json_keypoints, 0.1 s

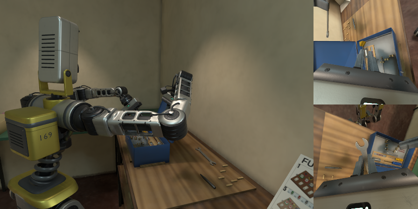R 332 -377 295, -11 35 -93, 24 92 31, 13. L 388 -194 238, -2 -69 -72, -26 70 -67, 13. Base. Camera -409 -738 549, 85 48 -22, 49 -87 2
{"right": {"points": [345.8, -418.4, 406.5, 328.5, -391.5, 289.7, 336.4, -361.6, 299.9]}, "left": {"points": [390.9, -111.3, 325.0, 384.2, -182.9, 227.5, 392.6, -205.9, 249.3]}, "base": [0.0, 0.0, 0.000]}

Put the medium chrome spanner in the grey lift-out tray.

{"right": {"points": [338.4, -387.7, 395.7, 320.0, -342.2, 285.7, 322.9, -324.1, 294.7]}, "left": {"points": [383.7, -113.5, 326.9, 376.9, -188.1, 231.7, 384.3, -210.6, 254.5]}}
